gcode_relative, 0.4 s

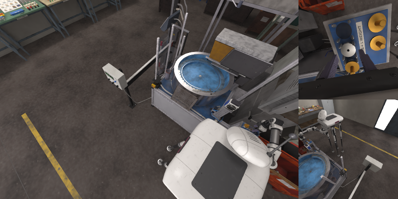R 718 -288 84, 0 -1 -100, -100 -4 0, 55. Base. Camera -214 325 1235, 34 33 -88, 68 -73 -1

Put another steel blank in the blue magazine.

G91 G1 X3.7 Y23.0 Z85.5 A0.0 B-0.1 C1.0 S54.5
